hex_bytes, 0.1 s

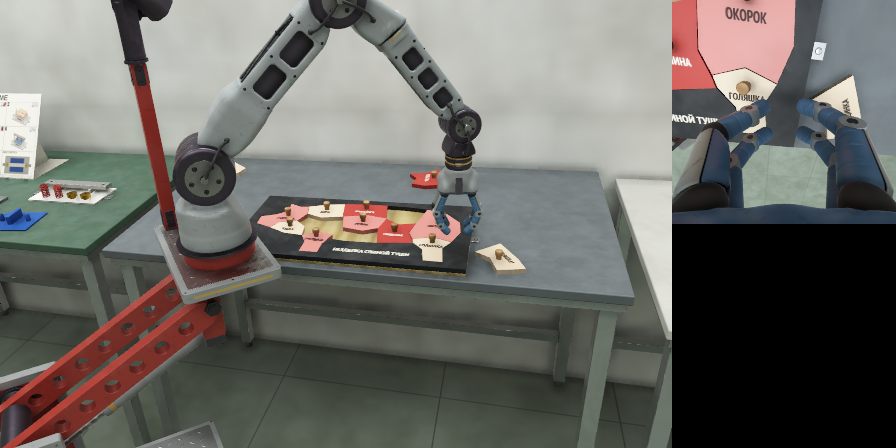R 243 655 1255, 0 100 0, 99 0 -13, 29, tips 19 -23 147, 18 22 147, -18 22 147, -18 -22 147. Base. Camera 739, -3 45 89, 100 6 0

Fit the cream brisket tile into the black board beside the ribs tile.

71591F81A7F27F85F4C41800800800800800800800800800800800800800800800
